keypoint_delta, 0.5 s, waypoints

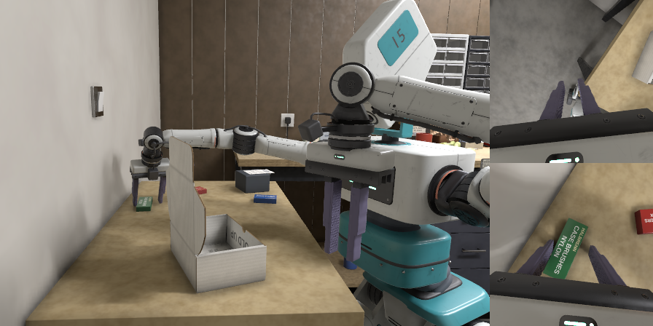R -340 384 1329, -19 91 37, 89 0 45, 79. L 161 243 583, 0 100 0, -68 0 73, 30. Base. Camera 404, 0 18 98, 100 -2 0

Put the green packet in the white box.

R500500500507500504493500496 L500500500 B500500500
